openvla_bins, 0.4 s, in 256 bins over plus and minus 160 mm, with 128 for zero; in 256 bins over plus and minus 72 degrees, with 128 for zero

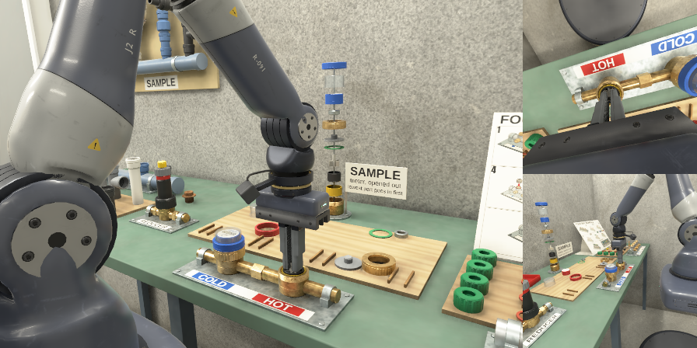R 52 144 614, 4 97 23, -81 -10 58, 6. Base. Camera 340, -4 -97 -23

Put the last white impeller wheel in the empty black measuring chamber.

128 128 129 128 128 128 47 128 128 128
